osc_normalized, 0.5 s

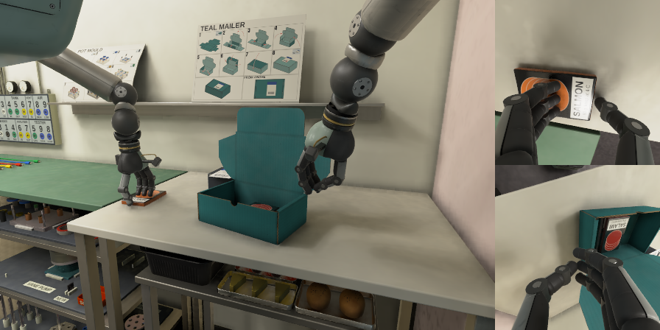R 522 -244 141, 25 35 -90, -9 94 34, 0, tips 0 -9 145, 23 3 146, 0 6 147, -23 2 146. L 460 317 25, 9 3 -100, -94 -32 -9, 53, tips 0 36 145, 23 -34 146, 0 -35 147, -23 -35 147. Base. Camera -60 -472 315, 80 56 -21, 57 -82 0

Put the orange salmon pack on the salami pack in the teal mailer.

[0.003, -0.001, -0.002, 0.000, 0.000, 0.000, 1.00, 0.000, 0.000, 0.000, 0.000, 0.000, 0.000, 0.000, 0.000, 0.000, 0.000, 0.000, 0.000, -0.551, -0.047, 0.000, 0.005, -0.002, -0.273, 0.17, 0.000, 0.000, 0.000, 0.000, 0.000, 0.000, 0.000, 0.000, 0.000, 0.000, 0.000, 0.000, 0.000, 0.000, 0.000]
